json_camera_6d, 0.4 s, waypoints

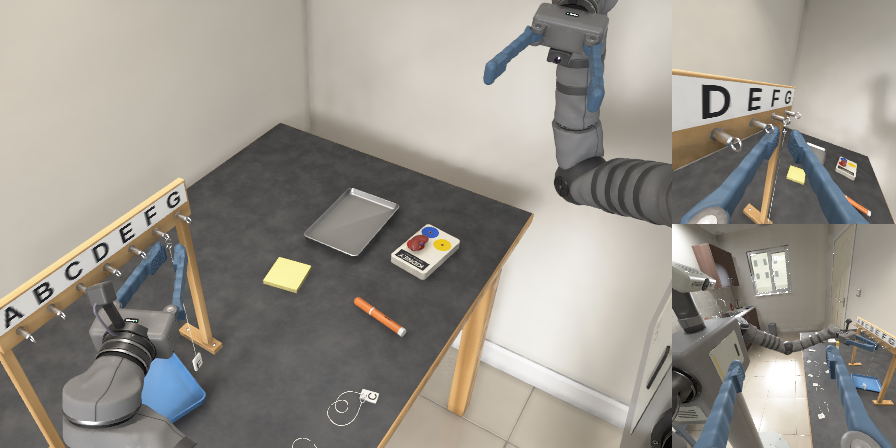R 274 -185 810, -46 70 -55, -89 -33 32, 124. L -241 47 878, 10 -66 75, 100 6 -8, 14. Camera 914, 0 -76 -65
{"right": {"position": [0.274, -0.185, 0.810], "rotation": [-0.042, -0.634, -0.772, -0.888, -0.330, 0.319], "gripper": 0.124}, "left": {"position": [-0.241, 0.047, 0.878], "rotation": [-0.007, -0.751, -0.661, 0.995, 0.060, -0.078], "gripper": 0.014}}

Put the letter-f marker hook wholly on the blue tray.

{"right": {"position": [0.274, -0.185, 0.810], "rotation": [-0.042, -0.634, -0.772, -0.888, -0.330, 0.319], "gripper": 0.124}, "left": {"position": [-0.240, 0.044, 0.881], "rotation": [-0.007, -0.751, -0.660, 0.995, 0.058, -0.077], "gripper": 0.000}}
